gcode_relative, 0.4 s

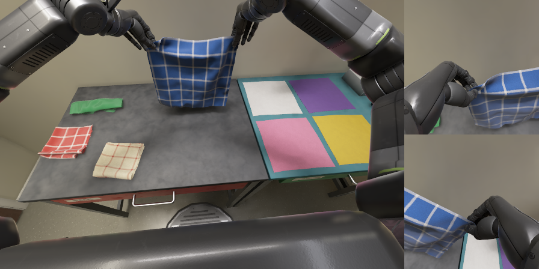R 588 -160 1163, 20 11 -97, 97 -14 18, 0, tips 16 39 125, 22 51 126, 5 47 125, -13 47 122, -28 49 110. L 588 108 1161, 22 -43 -88, -97 -13 -18, 0, tips 16 -43 122, 21 -58 125, 4 -58 125, -13 -52 122, -27 -55 109. Base. Head -5 56. Camera 71 -6 1411, 54 -5 -84, -9 -100 0

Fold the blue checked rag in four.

T1 G91 G1 X15.0 Y-4.0 Z-23.3 A-0.1 B-1.2 C0.1 S0.0
T2 G91 G1 X17.4 Y-0.3 Z-26.9 A1.8 B-1.0 C0.3 S0.0
